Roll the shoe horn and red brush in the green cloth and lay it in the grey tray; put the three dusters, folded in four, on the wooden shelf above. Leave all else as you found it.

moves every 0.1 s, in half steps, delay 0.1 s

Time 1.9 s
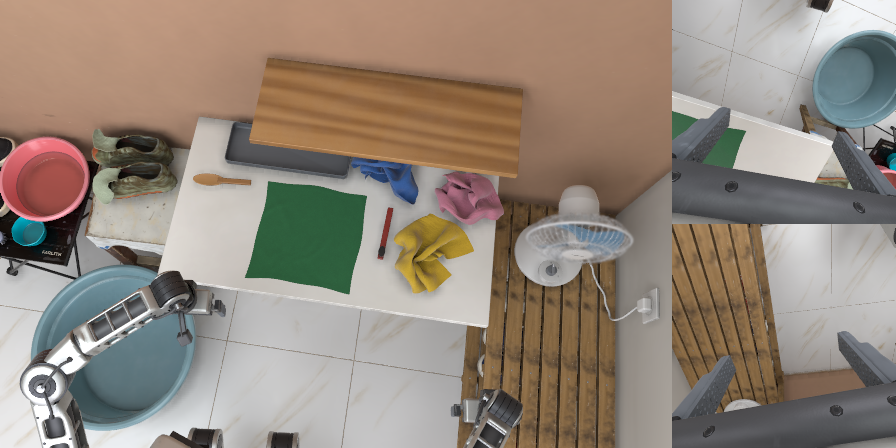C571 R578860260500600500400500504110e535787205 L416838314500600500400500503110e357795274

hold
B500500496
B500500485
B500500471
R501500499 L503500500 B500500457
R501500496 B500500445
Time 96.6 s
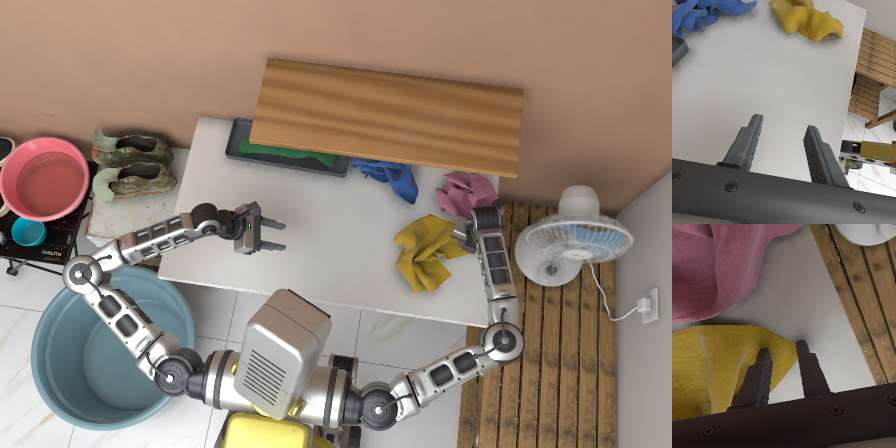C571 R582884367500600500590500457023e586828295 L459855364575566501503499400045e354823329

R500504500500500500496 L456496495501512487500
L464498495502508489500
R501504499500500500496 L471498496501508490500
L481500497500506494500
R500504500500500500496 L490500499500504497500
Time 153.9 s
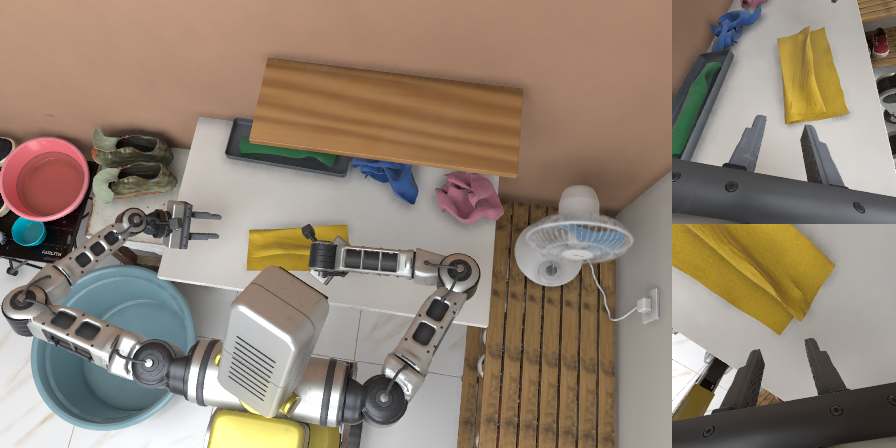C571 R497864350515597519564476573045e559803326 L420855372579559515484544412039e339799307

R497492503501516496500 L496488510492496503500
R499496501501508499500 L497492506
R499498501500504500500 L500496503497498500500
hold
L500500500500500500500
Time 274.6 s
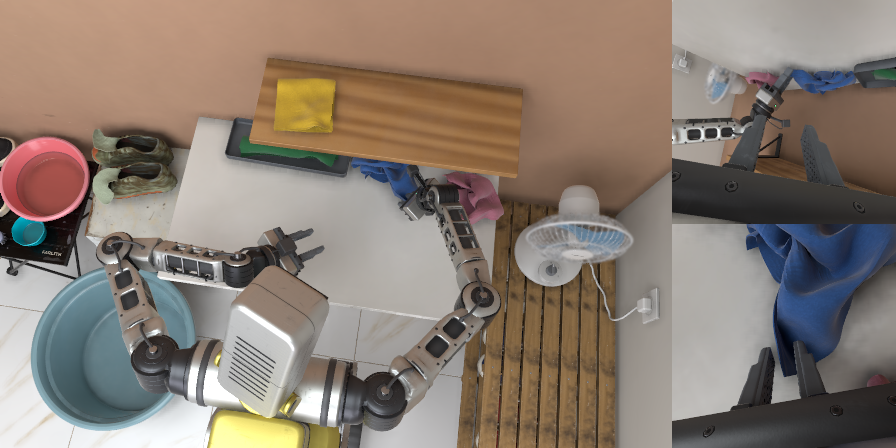C571 R541881399466589531566500575022e571816314 L484835356572550547447497585039e374820342

hold
R500500500500500500497
hold
R500500500500500500496
hold
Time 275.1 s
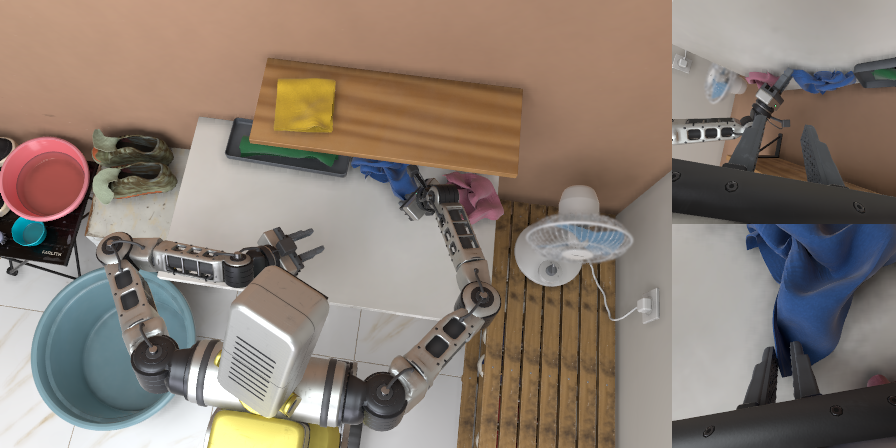C571 R541882399466589531566500575011e571816314 L484835356572550547447497585039e374820342

R500500500500500500497
hold
hold
hold
R500500500500500500497
hold
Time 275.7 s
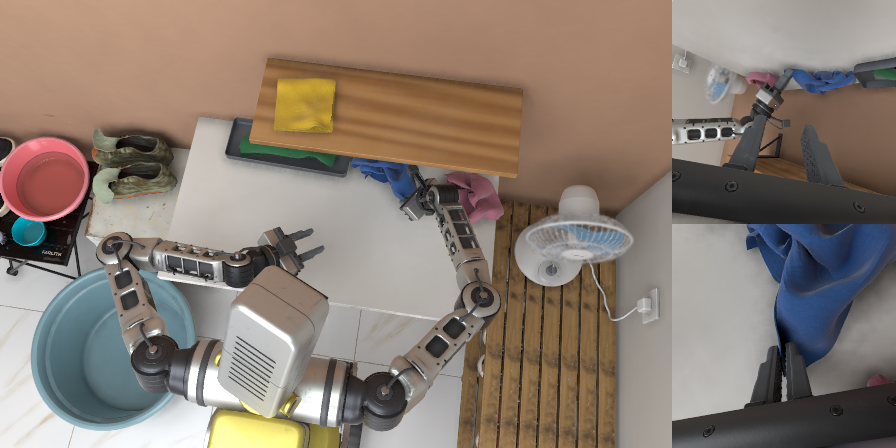C571 R541882399466589531566500575002e571816314 L484835356572550547447497585039e374820342

hold
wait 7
R498496496
R498492490501500501500
R498486482503500503500
R496480472504500504500
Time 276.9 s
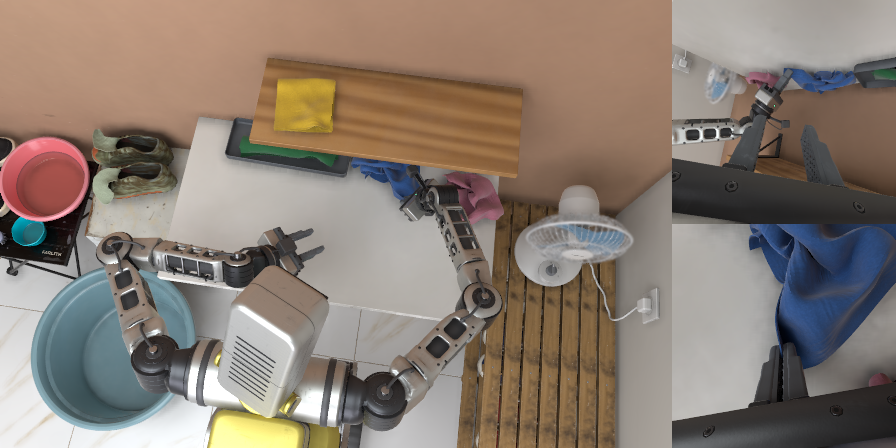C571 R540881398466589531566499575002e572815312 L484835356572550547447497585039e374820342

R494470462503500506500
R492462455503500506500
R490456448503496506500
R489450444503492506500
R487446445502488504500
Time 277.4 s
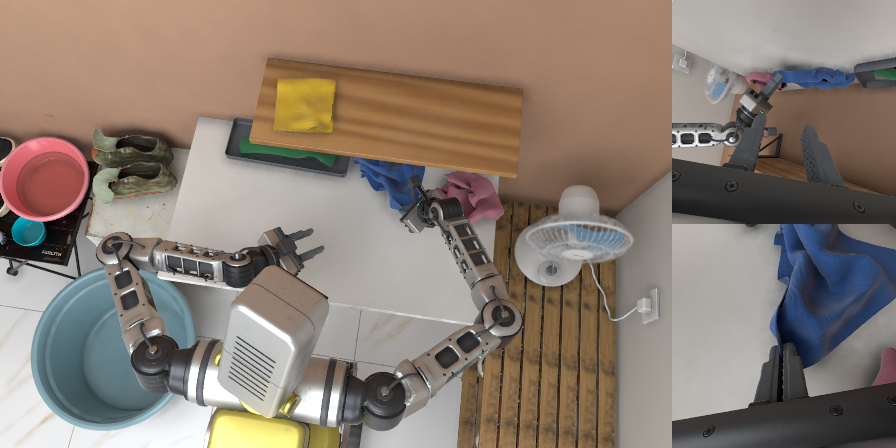C571 R539872388462586534566500575002e581812302 L484835356572550547447497585039e374820342

R486446447500486503500
R486444450500484503500
R486442453501482501500
R488440460500482500500
R488438465499484499500e509470484
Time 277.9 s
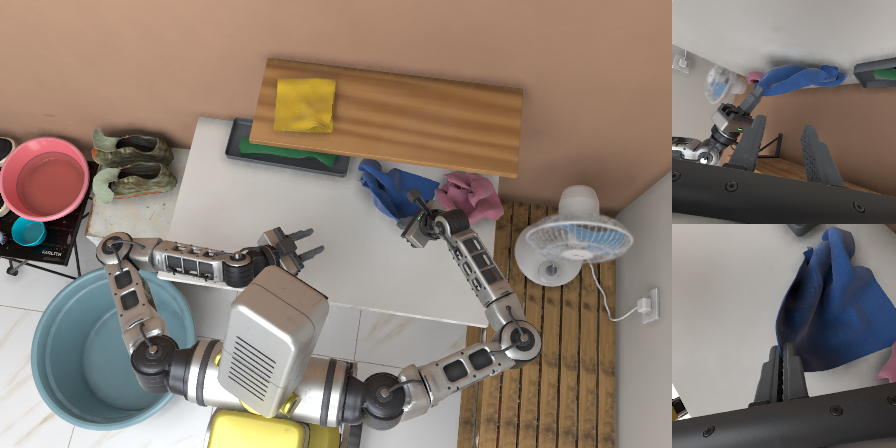C571 R535857374456585530555499583002e588806291 L484835356572550547447497585039e374820342

R489434471500486497500e505472491
R487432475500486497500
R486430477499484499500
R489426479499484499500
R489424482497486497500
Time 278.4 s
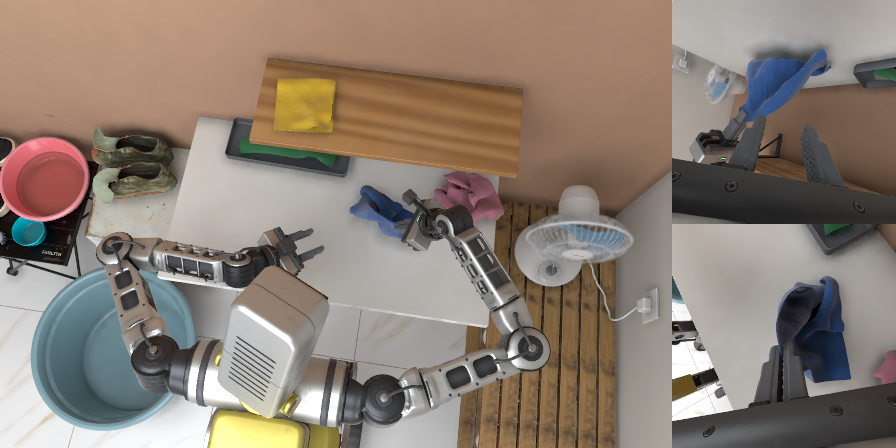C571 R532839366454586523543499590002e589800289 L484835356572550547447497585039e374820342

R487424485497486497500
R488424489499488499500
R488426492500490500500
R488426495499490499500
R490426496499490499500e486466525
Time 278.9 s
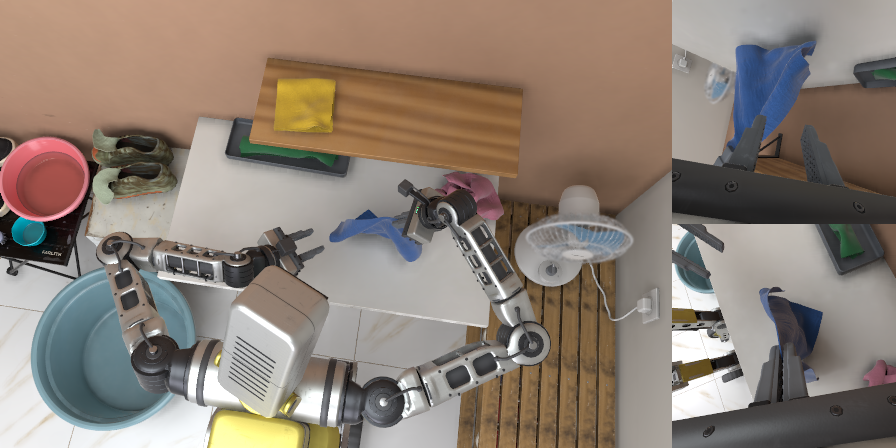C571 R529817362453587516531499595002e587793294 L484834356572550547447497585039e374820342

R490426496499492499500
R491426498500494497500
R490430499500494497500
R490438499
R492448500499496499500
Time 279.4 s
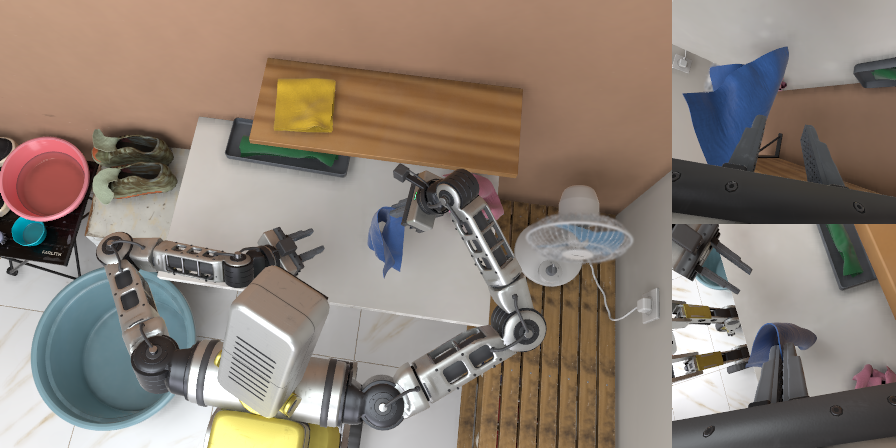C571 R527799361454588513525499597002e583785299 L484835356572550547447497585039e374820342

R494460500
R496472502
R499484501
R500492500
hold
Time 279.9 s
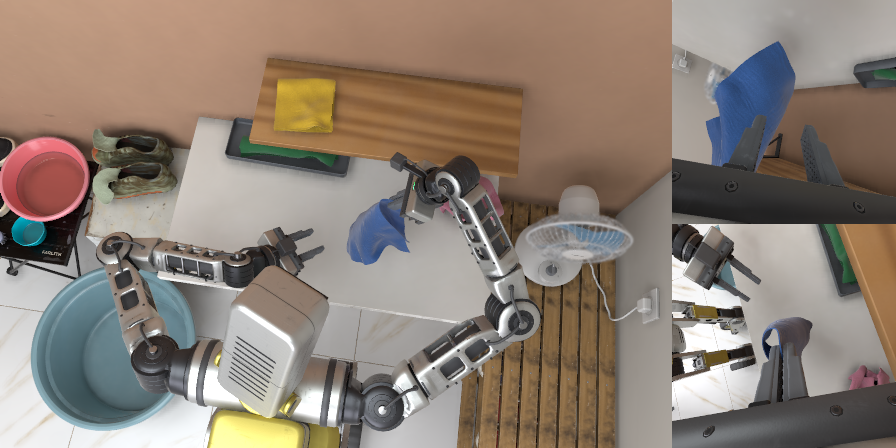C571 R525789361454588511524500597002e580781303 L484835356572550547447497585039e374820342

hold
hold
hold
hold
hold
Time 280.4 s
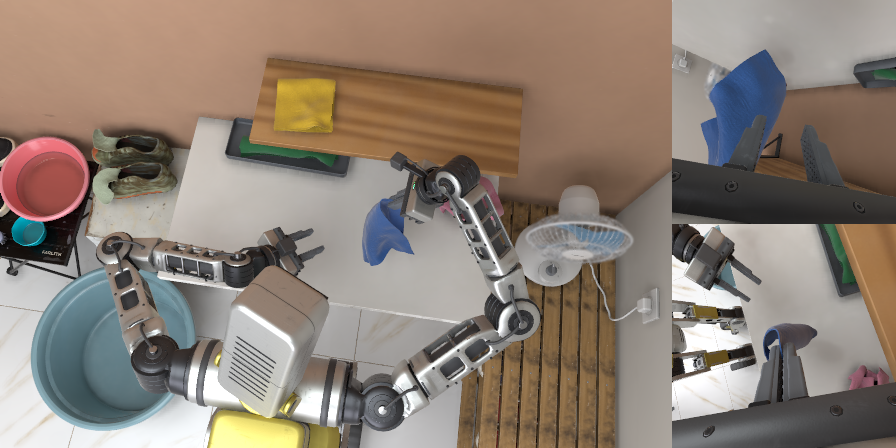C571 R525789361454588511524500597002e580781303 L484835356572550547447497585039e374820342

hold
hold
hold
hold
hold
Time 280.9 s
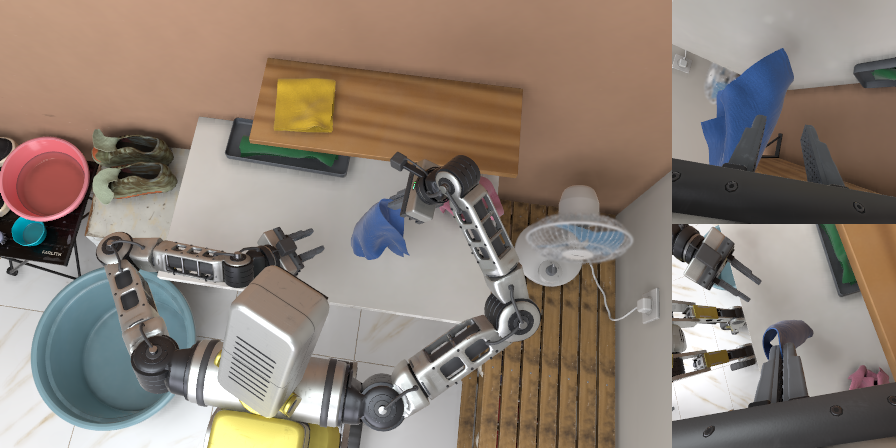C571 R525789361454588511524500597002e580781303 L484835356572550547447497585039e374820342

hold
hold
hold
hold
hold
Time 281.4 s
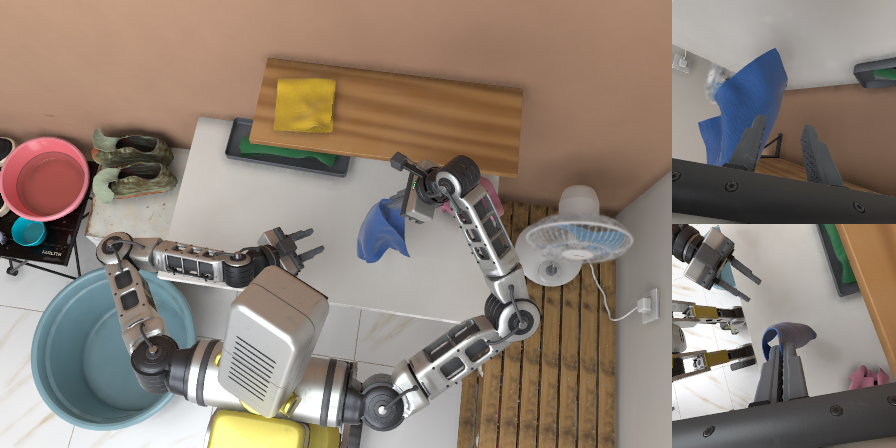C571 R525789361454588511524500597002e580781303 L484835356572550547447497585039e374820342

hold
hold
hold
hold
hold
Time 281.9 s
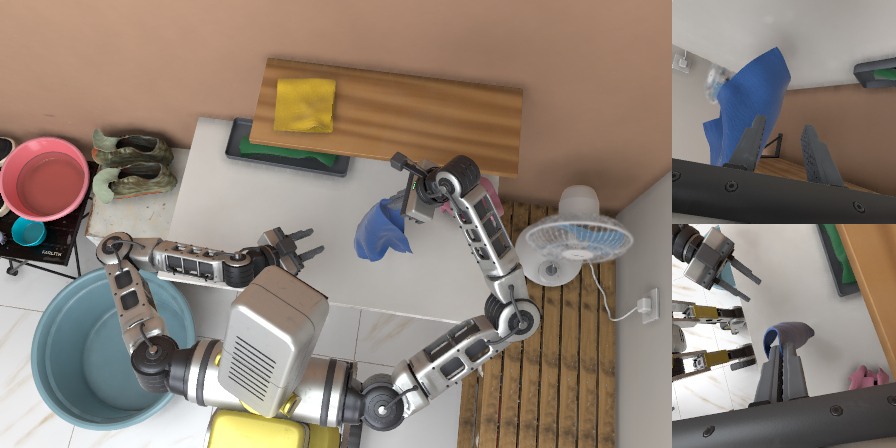C571 R525789361454588511524500597002e580781303 L484835356572550547447497585039e374820342

hold
hold
hold
hold
hold
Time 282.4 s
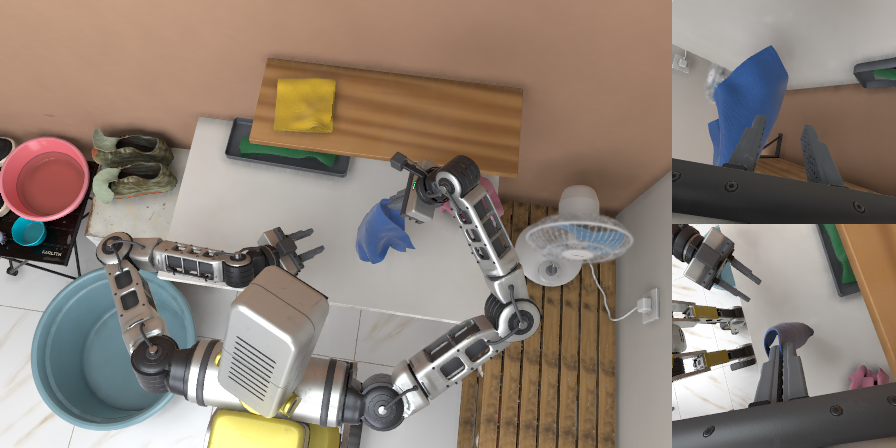C571 R525789361454588511524500597002e580781303 L484835356572550547447497585039e374820342

hold
hold
hold
hold
hold
hold
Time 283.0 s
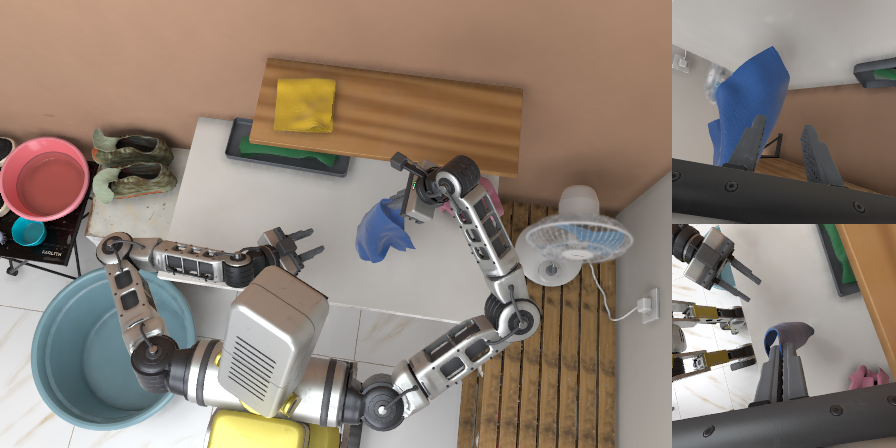C571 R525789361454588511524500597002e580781303 L484835356572550547447497585039e374820342

R499500501501504499500
R499500501500510497500
R497500503499516499500
R499502504500520500500
R497502506500524500500
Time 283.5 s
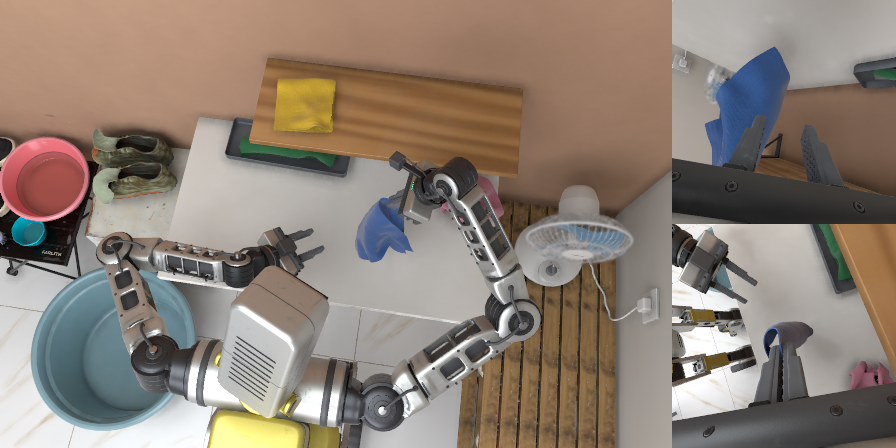C571 R525789362456589514530500595002e580780302 L484835356572550547447497585039e374820342

R497502506500528500500
R496502507500532500500
R496502507500532500500
R495502506499532501500e502486489
R495502506499532501500e501490493
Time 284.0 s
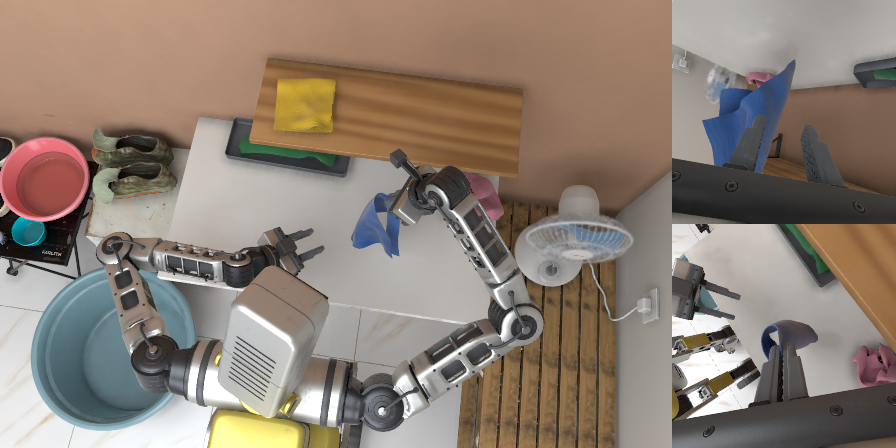C571 R524790364462589526556500583002e581779299 L484835356572550547447497585039e374820342

R495500506500532503500e501494496
R493502507500532503500e500494497
R495502509499532501500
R493502507497532503500
R493502507499532504500
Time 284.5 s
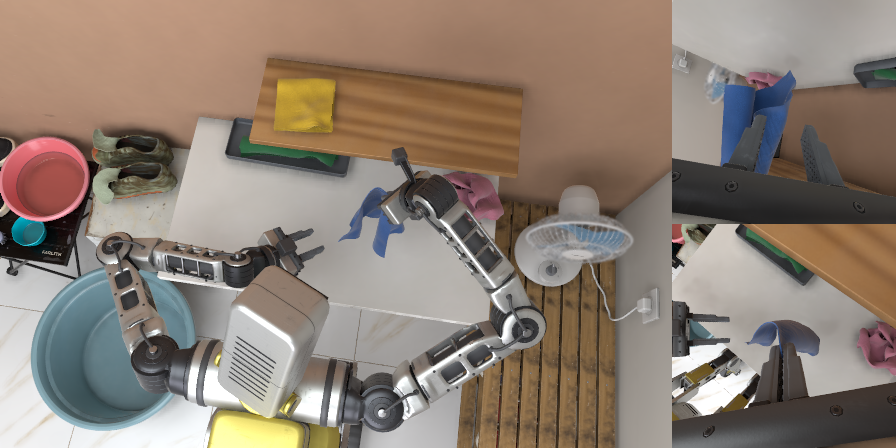C571 R523790365469588535577502564002e581777299 L484835356572550547447497585039e374820342

R495502506499532504500
R495502506497530506500
R493502507496530504500
R493502507496532504500
R493502507496532504500
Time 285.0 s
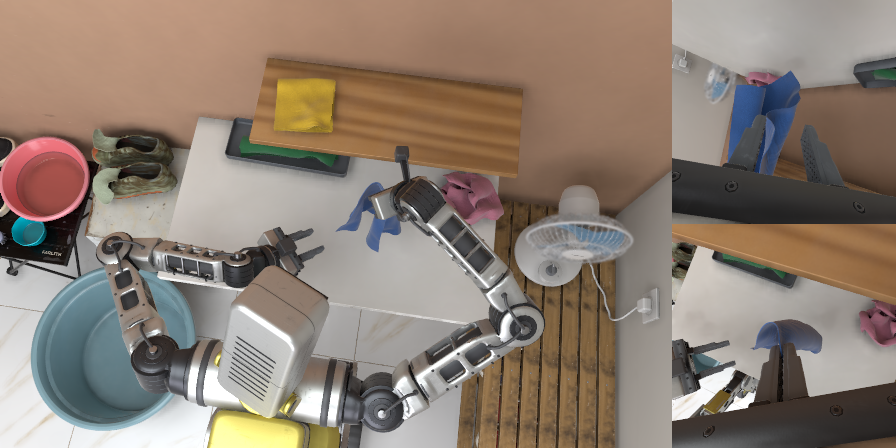C571 R521791367476588541592507539002e580775300 L484835356572550547447497585039e374820342

R492502506497530506500
R493502507499530504500
R492500506499532504500
R492502506497532503500
R492502506497532503500
